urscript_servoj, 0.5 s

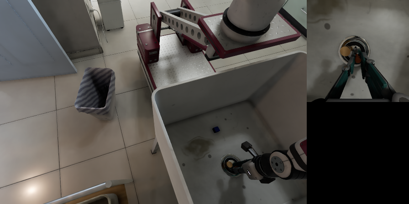R joints 17 67 0 101 1 13 -23, 781 -138 574, -1 1 -100, -9 100 1, 17. Torso joints 334. Camera 698 -497 1228, -41 17 -90, 31 95 3
servoj([0.2928, 1.1638, 0.0025, 1.7554, 0.0170, 0.2302, -0.4000])
rq_move(219)
set_torso([0.334])

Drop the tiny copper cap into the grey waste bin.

servoj([0.2925, 1.0733, 0.0025, 1.8087, 0.0153, 0.2672, -0.3978])
rq_move(255)
